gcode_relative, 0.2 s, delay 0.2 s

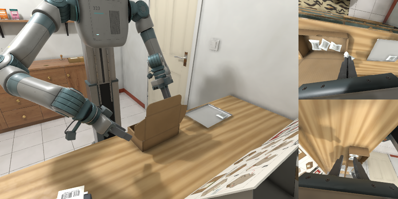R 627 -160 153, -4 67 -74, -100 -6 0, 40. L 527 161 137, 44 13 -89, -29 96 -1, 2. Base. Camera 1107 -373 567, -74 50 -45, 55 83 2

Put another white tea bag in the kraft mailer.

T1 G91 G1 X0.1 Y-0.3 Z-0.1
T2 G91 G1 X7.8 Y-43.8 Z-20.7 A0.1 B-0.3 C-1.8 S3.4
